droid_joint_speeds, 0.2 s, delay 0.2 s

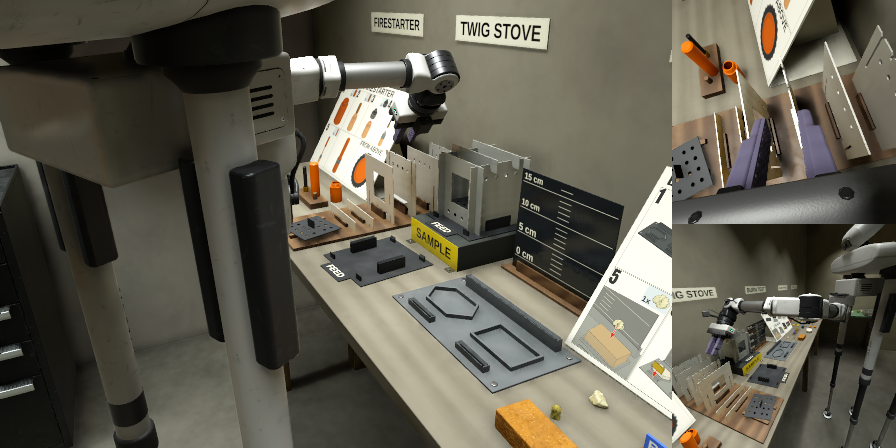R joints -51 103 94 84 120 91 -93, 887 214 204, 34 60 -73, 86 -51 -1, 26. Torso joints 654. Base. Camera -136 -484 520, 68 62 -39, 65 -75 -4

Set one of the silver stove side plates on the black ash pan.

[0.09, -0.04, 0.05, -0.22, 0.03, -0.02, 0.02, 0.77, 0.000, 0.000, 0.000, 0.00]
